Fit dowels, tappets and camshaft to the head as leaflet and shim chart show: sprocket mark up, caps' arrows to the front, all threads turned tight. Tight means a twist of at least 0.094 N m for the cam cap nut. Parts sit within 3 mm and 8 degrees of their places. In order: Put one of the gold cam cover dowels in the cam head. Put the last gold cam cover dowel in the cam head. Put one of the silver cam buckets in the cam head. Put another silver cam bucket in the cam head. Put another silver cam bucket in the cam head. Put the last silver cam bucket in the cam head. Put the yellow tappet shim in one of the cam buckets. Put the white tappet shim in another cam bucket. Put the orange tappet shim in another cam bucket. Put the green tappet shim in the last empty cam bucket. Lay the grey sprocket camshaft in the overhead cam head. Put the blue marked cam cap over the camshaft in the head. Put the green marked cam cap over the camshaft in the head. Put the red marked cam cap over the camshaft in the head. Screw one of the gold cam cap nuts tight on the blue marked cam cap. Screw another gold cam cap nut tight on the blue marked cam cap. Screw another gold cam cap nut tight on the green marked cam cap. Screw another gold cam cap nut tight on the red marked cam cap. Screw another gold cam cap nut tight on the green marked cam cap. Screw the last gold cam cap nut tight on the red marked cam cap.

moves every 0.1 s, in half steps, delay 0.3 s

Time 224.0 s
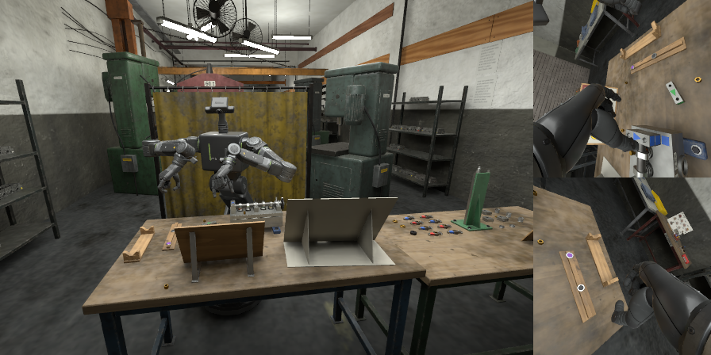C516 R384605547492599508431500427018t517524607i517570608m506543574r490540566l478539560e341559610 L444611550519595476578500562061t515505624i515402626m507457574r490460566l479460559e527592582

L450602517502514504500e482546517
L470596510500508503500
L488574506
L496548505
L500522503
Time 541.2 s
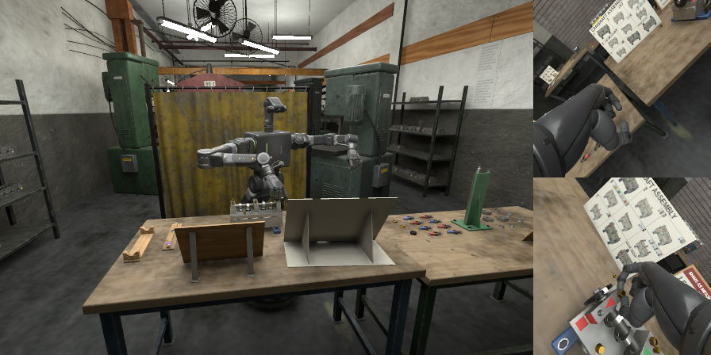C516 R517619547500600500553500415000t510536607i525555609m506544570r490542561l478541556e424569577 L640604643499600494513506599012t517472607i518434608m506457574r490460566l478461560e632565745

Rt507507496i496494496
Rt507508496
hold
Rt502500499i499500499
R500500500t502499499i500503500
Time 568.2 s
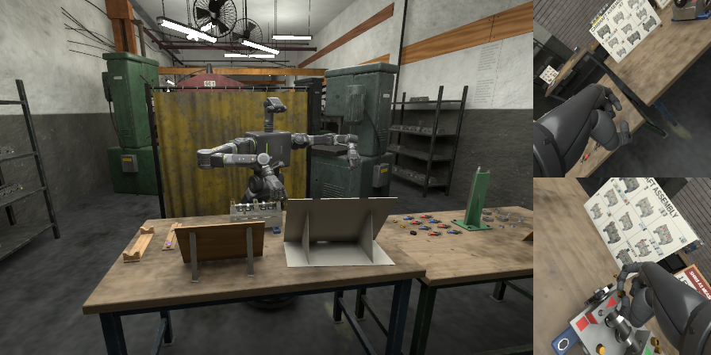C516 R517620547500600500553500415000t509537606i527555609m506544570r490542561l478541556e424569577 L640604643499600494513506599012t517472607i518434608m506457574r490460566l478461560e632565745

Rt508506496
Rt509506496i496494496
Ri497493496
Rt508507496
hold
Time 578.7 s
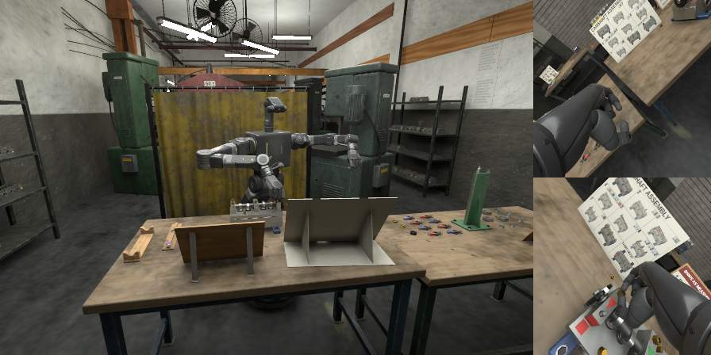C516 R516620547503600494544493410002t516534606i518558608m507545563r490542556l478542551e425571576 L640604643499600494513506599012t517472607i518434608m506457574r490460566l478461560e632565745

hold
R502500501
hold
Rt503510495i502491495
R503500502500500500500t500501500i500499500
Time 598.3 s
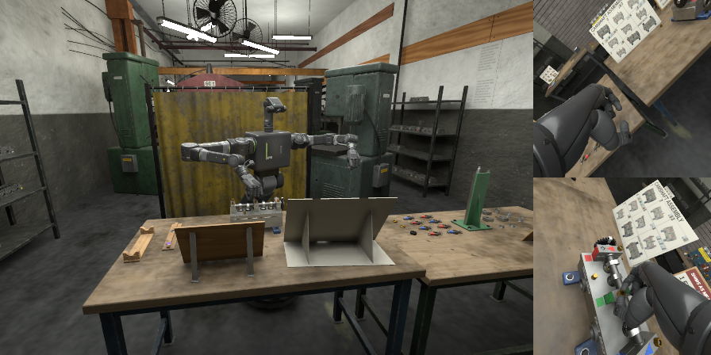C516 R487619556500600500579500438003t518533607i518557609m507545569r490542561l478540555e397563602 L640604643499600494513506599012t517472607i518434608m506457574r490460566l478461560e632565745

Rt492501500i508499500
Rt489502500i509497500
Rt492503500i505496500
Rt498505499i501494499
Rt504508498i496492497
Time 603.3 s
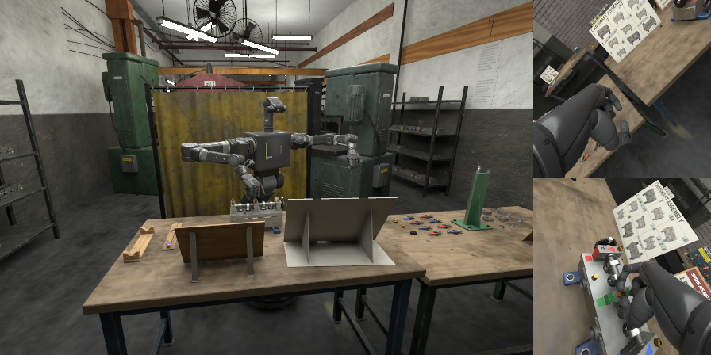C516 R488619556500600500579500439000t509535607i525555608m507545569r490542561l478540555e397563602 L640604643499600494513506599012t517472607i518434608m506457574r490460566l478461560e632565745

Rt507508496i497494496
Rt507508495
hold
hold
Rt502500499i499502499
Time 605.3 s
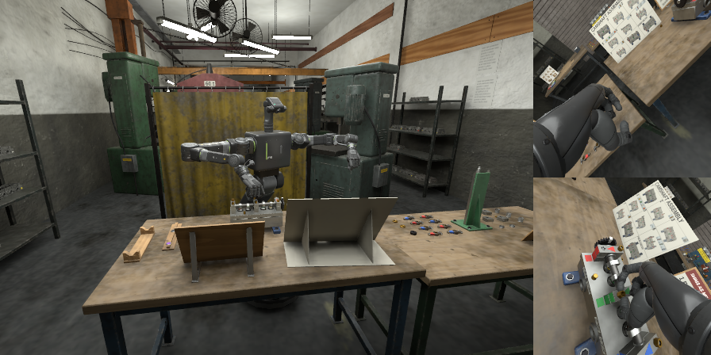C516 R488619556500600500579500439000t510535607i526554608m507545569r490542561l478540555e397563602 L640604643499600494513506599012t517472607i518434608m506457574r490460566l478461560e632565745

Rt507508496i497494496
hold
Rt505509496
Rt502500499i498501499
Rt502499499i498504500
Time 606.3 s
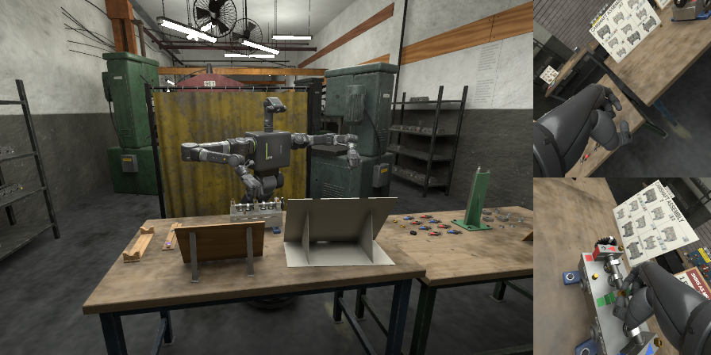C516 R488620556500600500579500439007t519531607i518561608m507545569r490542561l478540555e397564602 L640604643499600494513506599012t517472607i518434608m506457574r490460566l478461560e632565745

Rt495503500i504495500
Rt501506499i499493498
Rt505509498i495492497
Rt506510497i495492496
Rt507507498i496494498
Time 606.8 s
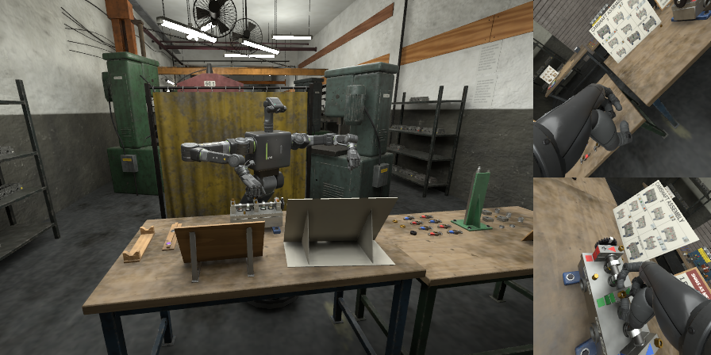C516 R488620556500600500579500439003t508533606i528557608m507545569r490542561l478540555e397564602 L640604643499600494513506599012t517472607i518434608m506457574r490460566l478461560e632565745

Ri496494497
Rt508506496
Ri496494496
Rt507507496
Rt506508496i496494496
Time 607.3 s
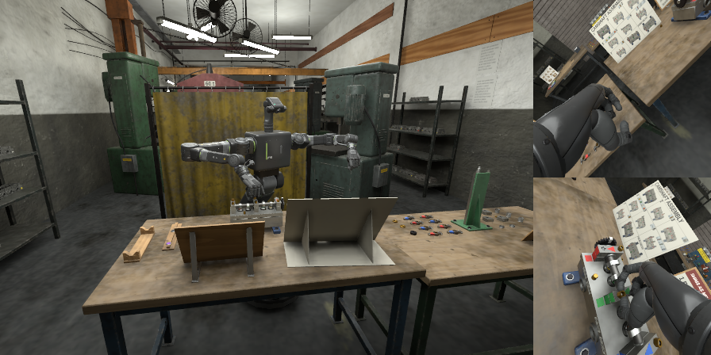C516 R488619556500600500579500439000t511535608i525555609m507545569r490542561l478540555e397563602 L640604643499600494513506599012t517472607i518434608m506457574r490460566l478461560e632565745

Rt506508496
hold
Rt504509495i500494496
Rt501500499i499503499
Rt501498499i499505500
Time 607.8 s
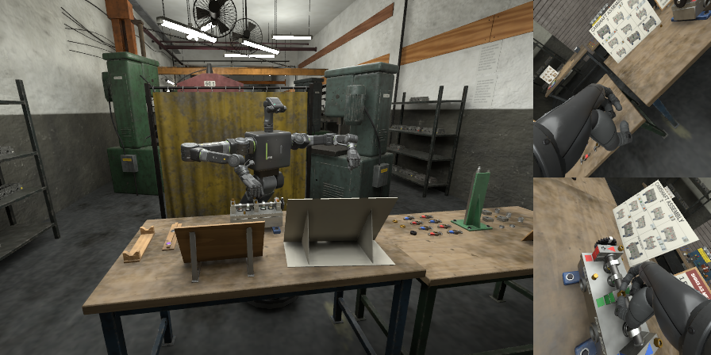C516 R488620556500600500579500439003t517533607i519556609m507545569r490542561l478540555e397563602 L640604643499600494513506599012t517472607i518434608m506457574r490460566l478461560e632565745

Rt500498499i500505500
Rt496499499i504502500
Rt492501500i508499500
Rt489502500i509497500
Rt493503500i506496500
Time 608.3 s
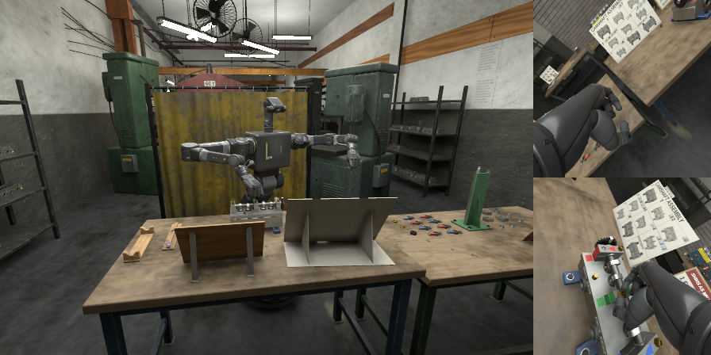C516 R488620556500600500579500439007t518531606i518561608m507545569r490542561l478540555e397564602 L640604643499600494513506599012t517472607i518434608m506457574r490460566l478461560e632565745

Rt498505499i501494499
Rt504508498i496492497
Rt506509497i494491496
Rt507507498
Ri497494497
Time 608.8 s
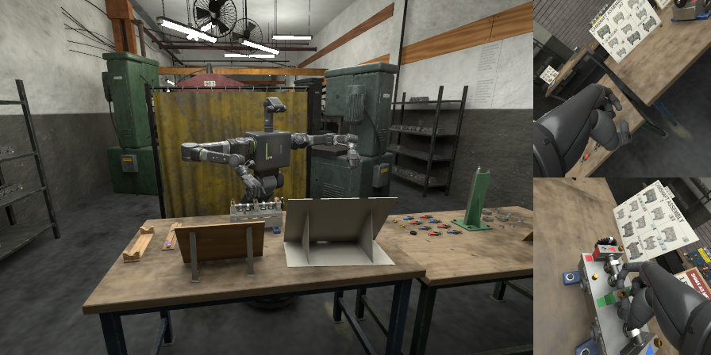C516 R488620556500600500579500439001t508535606i527556608m507545569r490542561l478540555e397564602 L640604643499600494513506599012t517472607i518434608m506457574r490460566l478461560e632565745

Rt507507497i497494497
Rt507507496i496494496
Rt507507496
Rt507507496i497494496
Rt506508496i497494496
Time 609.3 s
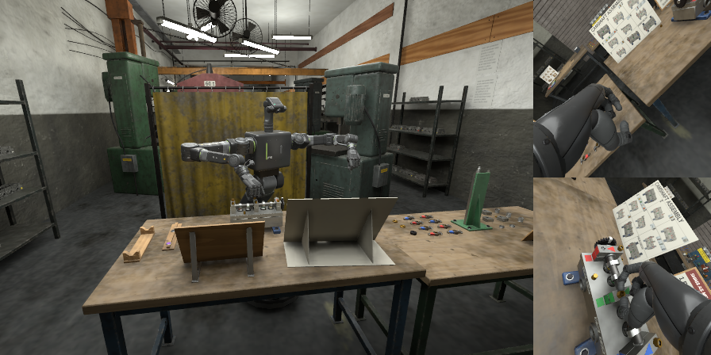C516 R488619556500600500579500439001t511535607i525555608m507545569r490542561l478540555e397563602 L640604643499600494513506599012t517472607i518434608m506457574r490460566l478461560e632565745

Rt506508496
hold
Rt502500499i500501500
Rt501499499i499505500
Rt500498499
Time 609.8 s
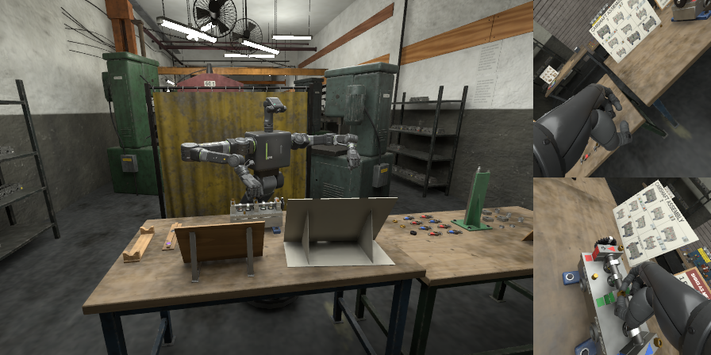C516 R488620556500600500579500439003t518533607i518557608m507545569r490542561l478540555e397563602 L640604643499600494513506599012t517472607i518434608m506457574r490460566l478461560e632565745

Rt497499499i502503499
Rt493500500i506500500
Rt490502500i509498500
Rt491503500i508497500
Rt496504499i504495499
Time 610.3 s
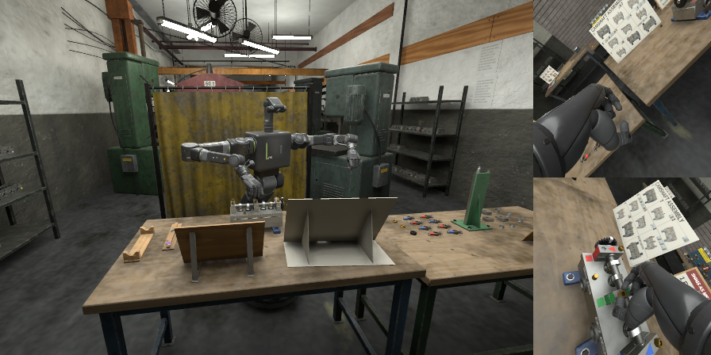C516 R488620556500600500579500439007t517531606i519561608m507545569r490542561l478540555e397564602 L640604643499600494513507599012t517472607i518434608m506457574r490460566l478461560e632565745

Rt502507498i498493498
Rt506509498i495491497
Rt507507498i495493497
hold
Rt507506497
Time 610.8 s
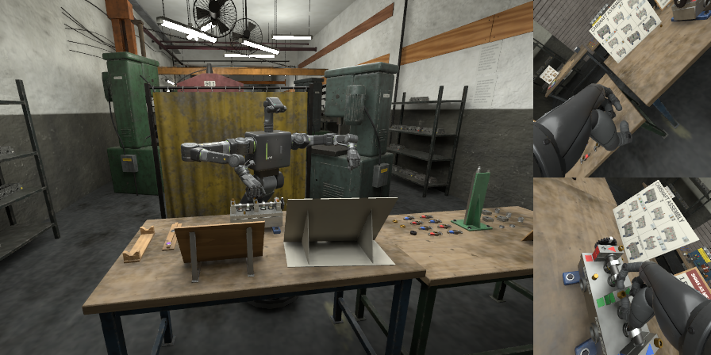C516 R488620556500600500579500439000t509535606i526554607m507545569r490542561l478540555e397563602 L640604643499600494513506599012t517472607i518434608m506457574r490460566l478461560e632565745

Rt507507497
Rt507507496i496494496
Rt507507496
Rt507508496
Ri498494496
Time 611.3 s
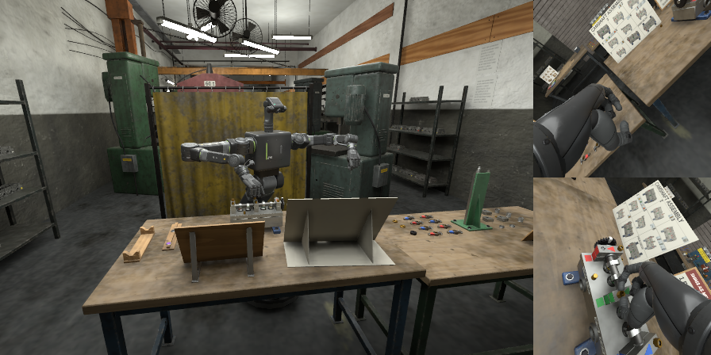C516 R488619556500600500579500439001t512534607i525555608m507545569r490542561l478540555e397563602 L640604643499600494513506599012t517472607i518434608m506457574r490460566l478461560e632565745

Rt505508495
Rt502500499i498501500
Rt502499499i499503500
Rt501498499i499505500
Rt499499499i501504499
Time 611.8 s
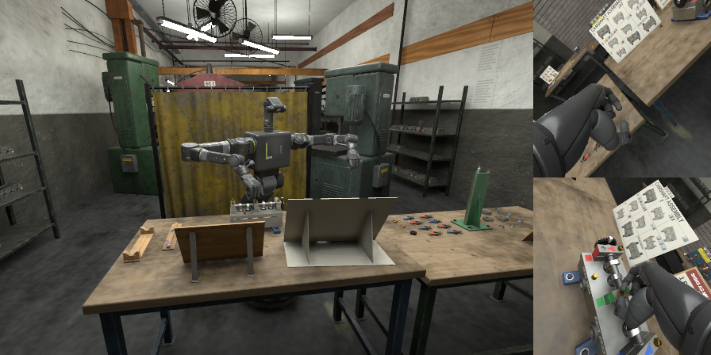C516 R487620556500600500579500439003t518533607i519557608m507545569r490542561l478540555e397563602 L640604643499600494513506599012t517472607i518434608m506457574r490460566l478461560e632565745

R501500498t495500500i505502500
Rt491501500i509498500
Rt490502500i509496500
Rt493503500i504496500
Rt499506499i499494499
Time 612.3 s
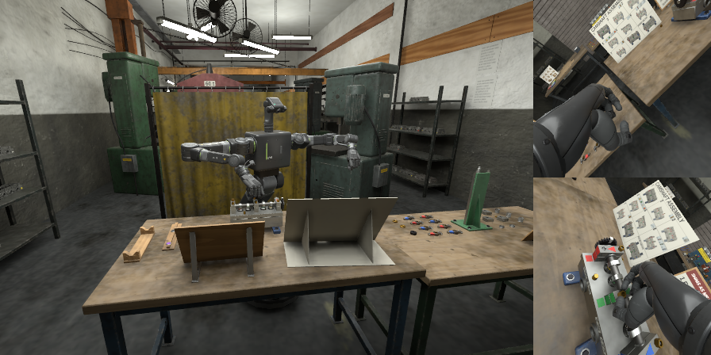C516 R488620556500600500579500439007t517531606i520562608m507545569r490542561l478540555e397564602 L640604643499600494513506599012t517472607i518434608m506457574r490460566l478461560e632565745

Rt505508498i496492497
Rt506509497i495491496
Rt507506498i496494498
hold
Rt507506497
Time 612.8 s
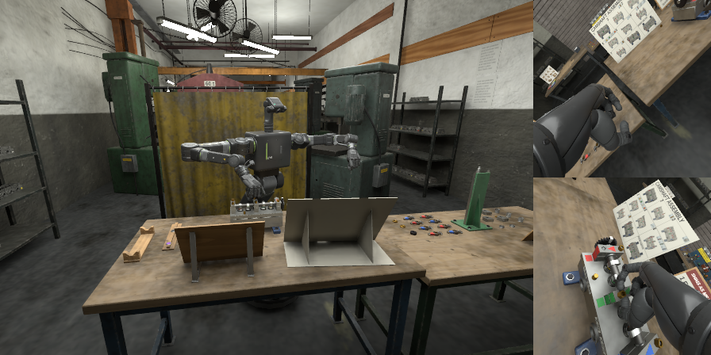C516 R488620556500600500579500439000t509536607i526554607m507545569r490542561l478540555e397564602 L640604643499600494513506599012t517472607i518434608m506457574r490460566l478461560e632565745

Rt507507496i496494496
Rt507507496i496495496
Rt507508496
Rt506508496i497494496
Rt505508495
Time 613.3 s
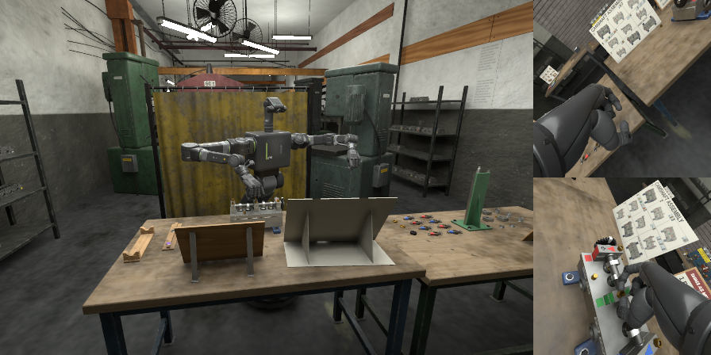C516 R488620556500600500579500439002t513534608i523555609m507545569r490542561l478540555e397563602 L640604643499600494513506599012t517472607i518434608m506457574r490460566l478461560e632565745

Rt505509495
Rt502500499i500502500
Rt501498499i499505500
Ri500505500
Rt497499499i503503499
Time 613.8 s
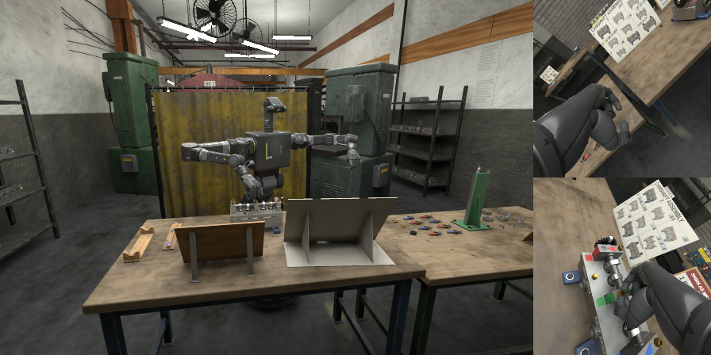C516 R487620556500600500579500439003t518533607i518557608m507545569r490542561l478540555e397563602 L640604643499600494513506599012t517472607i518434608m506457574r490460566l478461560e632565745

Rt492501500i507500500
Rt489502500i509497500
Rt492503500i507496500
Rt497504499i502495499
Rt503507499i497492498
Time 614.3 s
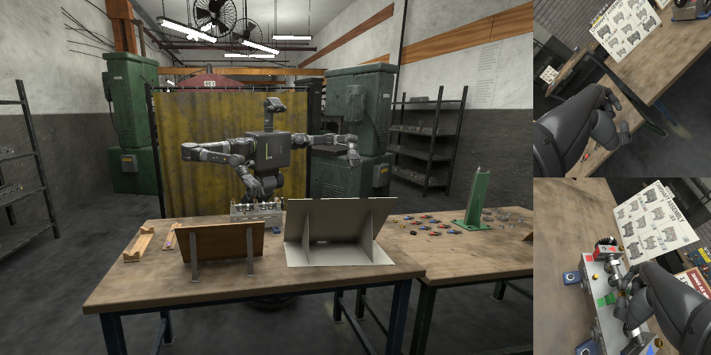C516 R488620556500600500579500439007t514531607i523561608m507545569r490542561l478540555e397564602 L640604643499600494513507599012t517472607i518434608m506457574r490460566l478461560e632565745

Rt506509498i495491497
Rt507507498
Ri496495497
Rt507506497
Rt507507496
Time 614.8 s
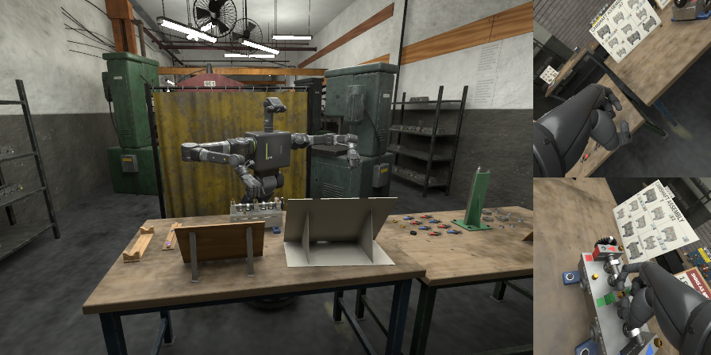C516 R488620556500600500579500439000t509536607i526554608m507545569r490542561l478540555e397563602 L640604643499600494513506599012t517472607i518434608m506457574r490460566l478461560e632565745

Rt507507496i496494496
Rt507507496
Rt507508496i497494496
Ri498494496
hold
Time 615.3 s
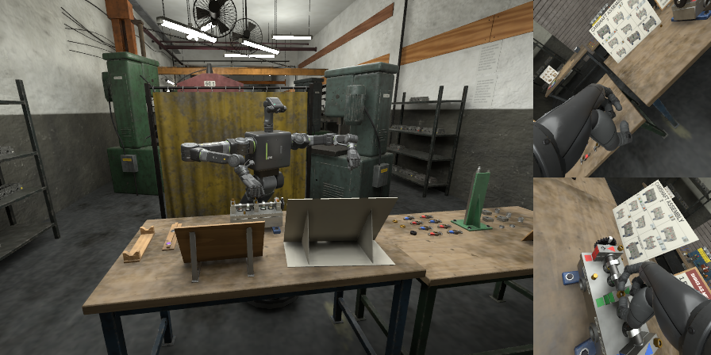C516 R488620556500600500579500439002t513534607i524556608m507545569r490542561l478540555e397563602 L640604643499600494513506599012t517472607i518434608m506457574r490460566l478461560e632565745

Rt502500499i499501499
Rt502499499i499504500
Rt501498499i499505500
Rt498499499i501504500
Rt494500500i506501500
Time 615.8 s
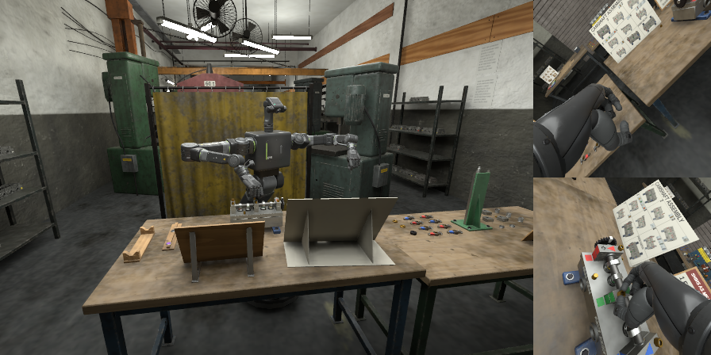C516 R487620556500600500579500439003t518533607i519557608m507545569r490542561l478540555e397563602 L640604643499600494513506599012t517472607i518434608m506457574r490460566l478461560e632565745

Rt491501500i509498500
Rt490502500i508496500
Rt494503499i503495499
Rt501506499i499493499
Rt506509498i496491497
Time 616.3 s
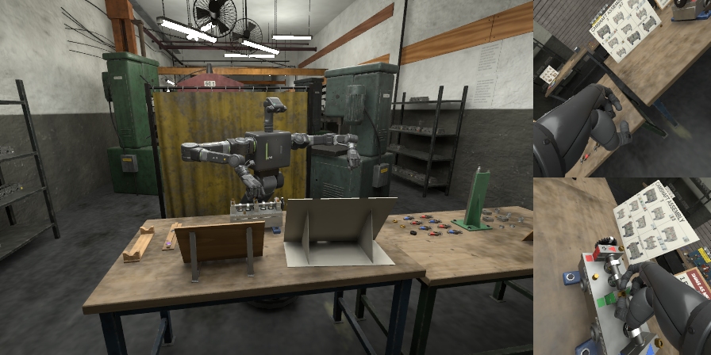C516 R488620556500600500579500439006t512532607i526561608m507545569r490542561l478540555e397564602 L640604643499600494513507599012t517472607i518434608m506457574r490460566l478461560e632565745

Rt506509498i495492497
Rt507507498
hold
Rt507506497i496494496
Rt507507496
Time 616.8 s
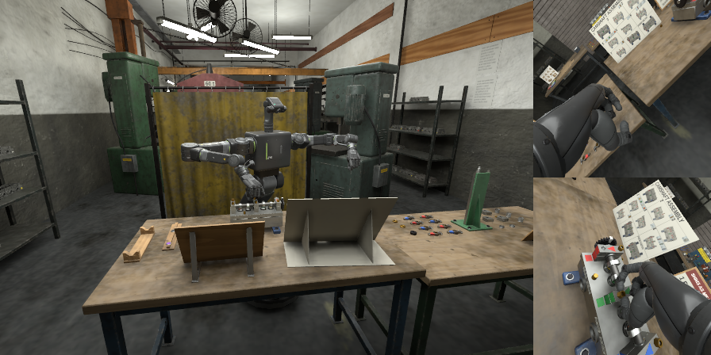C516 R488620556500600500579500439000t509536607i526554608m507545569r490542561l478540555e397563602 L640604643499600494513506599012t517472607i518434608m506457574r490460566l478461560e632565745

Rt507507496
Rt506508496i497494496
Rt506508496
hold
Rt504509496
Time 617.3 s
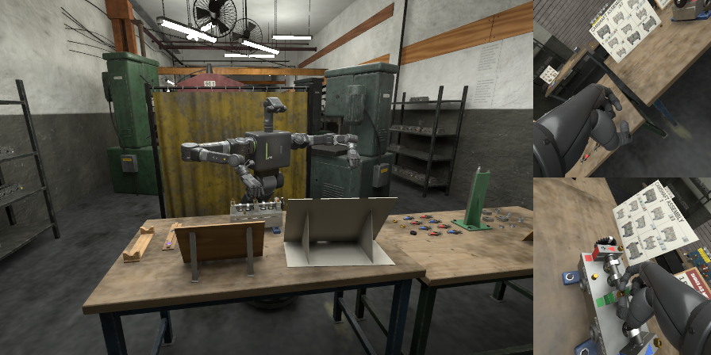C516 R488620556500600500579500439002t514533608i522556609m507545569r490542561l478540555e397563602 L640604643499600494513506599012t517472607i518434608m506457574r490460566l478461560e632565745

Rt502500499i499503499
Rt502498499i499505500
Rt500498499i500505500
Rt496499499i504502500
Rt492501500i508499500
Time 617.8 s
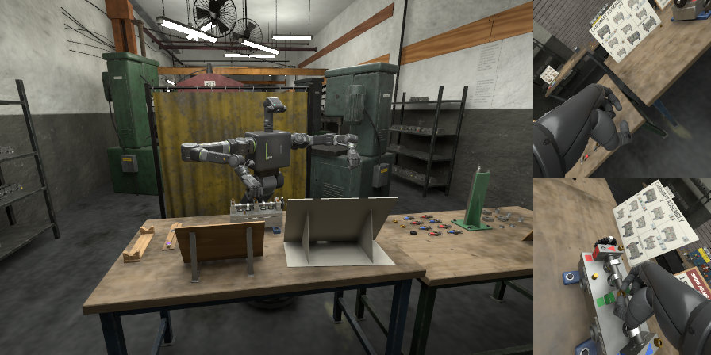C516 R487620556500600500579500439004t518533607i519558608m507545569r490542561l478540555e397563602 L640604643499600494513506599012t517472607i518434608m506457574r490460566l478461560e632565745

Rt490502500i509497500
Rt492503500i505496500
Rt498505499i501494499
Rt504508498i497492497
Rt506509497i495491496
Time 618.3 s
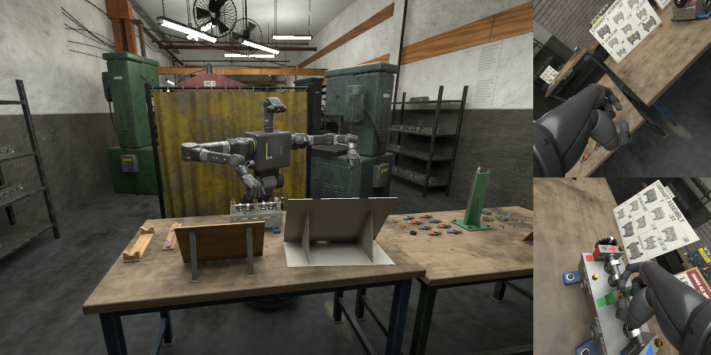C516 R488620556500600500579500439006t511532607i526560608m507545569r490542561l478540555e397564602 L640604643499600494513507599012t517472607i518434608m506457574r490460566l478461560e632565745

Rt507507498i496494497
hold
Rt507506497i495495496
Rt507506496
Rt507507496i496494496
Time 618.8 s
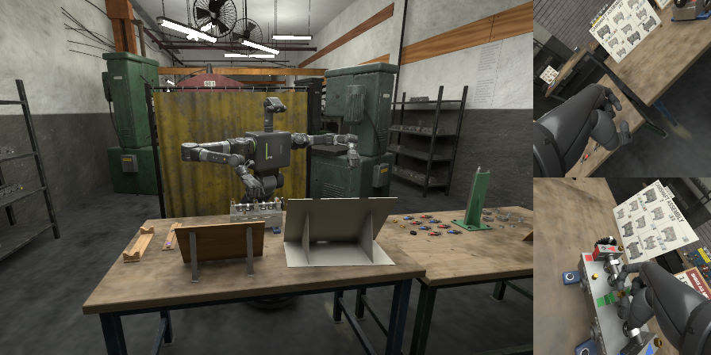C516 R488620556500600500579500439000t510535607i526554608m507545569r490542561l478540555e397563602 L640604643499600494513506599012t517472607i518434608m506457574r490460566l478461560e632565745

Rt507508496i497494496
hold
Rt505508496i498493496
Rt504508496
Rt502500499i499501499
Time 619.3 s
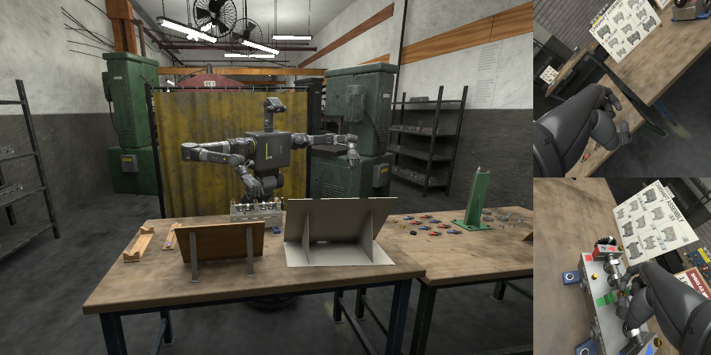C516 R488620556500600500579500439002t516534607i521557608m507545569r490542561l478540555e397563602 L640604643499600494513506599012t517472607i518434608m506457574r490460566l478461560e632565745

Rt502499499i500505500
Rt501498499
Rt497499499i502503500
R501500498t493500500i506500500
Rt490502500i509498500
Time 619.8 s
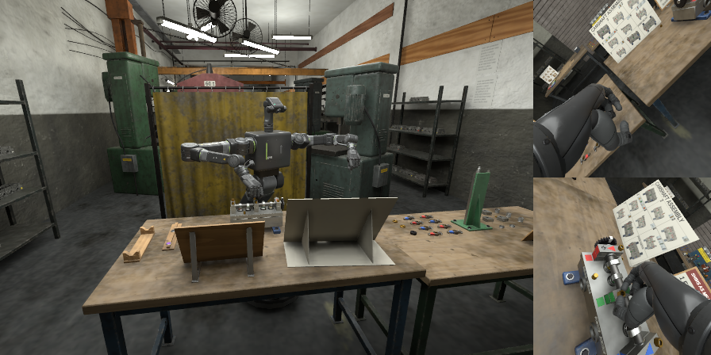C516 R488620556500600500579500439005t519532607i518560608m507545569r490542561l478540555e397564602 L640604643499600494513506599012t517472607i518434608m506457574r490460566l478461560e632565745

Rt491502500i508497500
Rt496504499i503495499
Rt502507499i498493498
Rt506509498i495491497
Rt506507498i495493497
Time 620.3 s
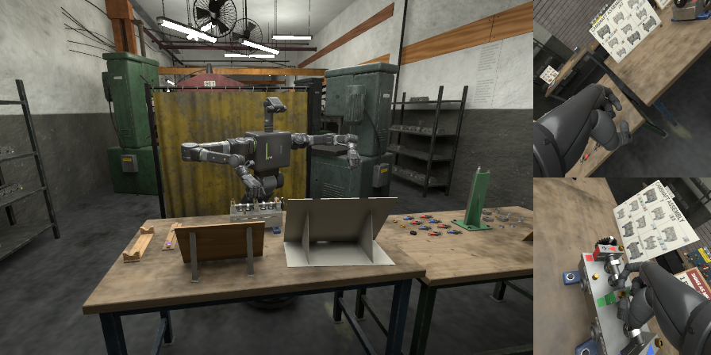C516 R488620556500600500579500439005t508533606i528559608m507545569r490542561l478540555e397564602 L640604643499600494513507599012t517472607i518434608m506457574r490460566l478461560e632565745

Rt506506498
Rt506506497
Rt507507496
Rt507507496i496494496
Rt507507496
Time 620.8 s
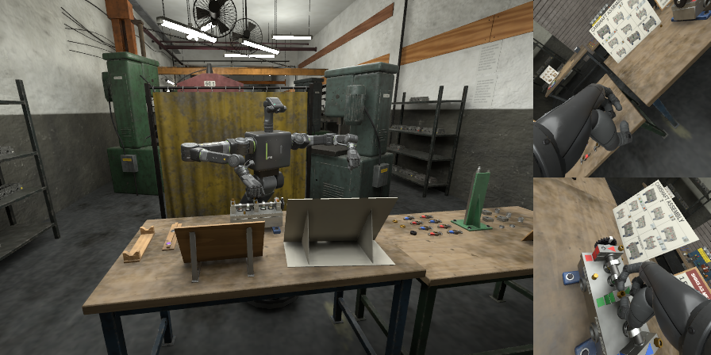C516 R488620556500600500579500439000t510535607i525555608m507545569r490542561l478540555e397563602 L640604643499600494513506599012t517472607i518434608m506457574r490460566l478461560e632565745

Rt507508496i496494496
hold
Rt505508495
Rt502500499i499501500
Rt501499499i499503500
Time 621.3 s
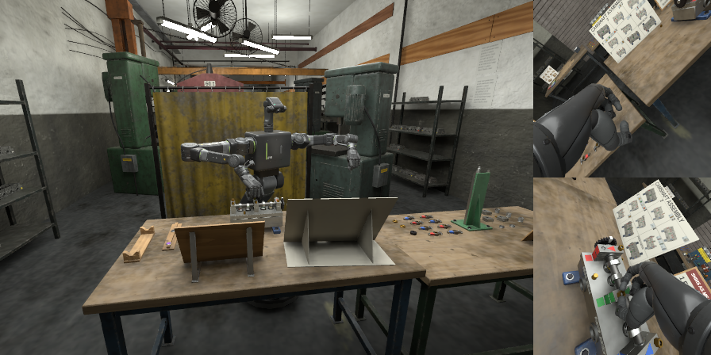C516 R488620556500600500579500439002t516534607i521557608m507545569r490542561l478540555e397564602 L640604643499600494513506599012t517472607i518434608m506457574r490460566l478461560e632565745

Rt501498499i499505500
Rt499499499i501504499
Rt495500500i505502500
Rt491501500i509498500
Rt490502500i509496500
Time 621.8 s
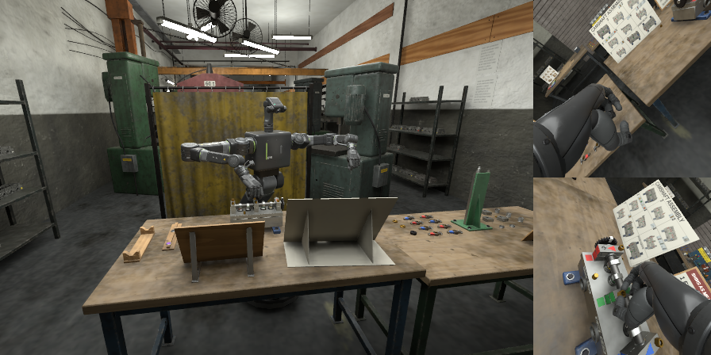C516 R488620556500600500579500439006t519532606i518561608m507545569r490542561l478540555e397564602 L640604643499600494513506599012t517472607i518434608m506457574r490460566l478461560e632565745

Rt493503500i504495500
Rt499506499i499494499
Rt505508498i496492497
Rt506509497i495492496
Rt507506498i496494497
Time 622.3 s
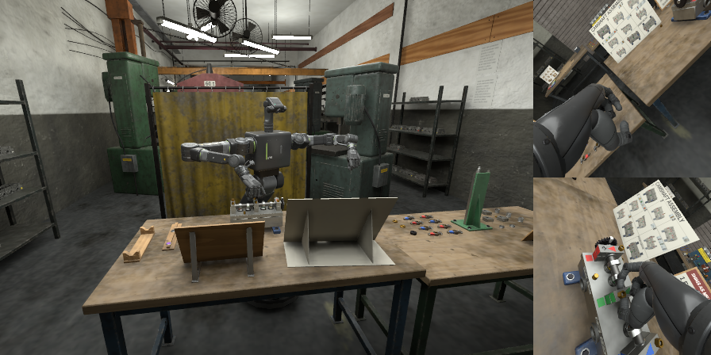C516 R488620556500600500579500439004t508533606i528558608m507545569r490542561l478540555e397564602 L640604643499600494513507599012t517472607i518434608m506457574r490460566l478461560e632565745

hold
Rt507506497i496494497
Rt507506496i496494496
Rt507507496i496494496
Rt507508496i497494496
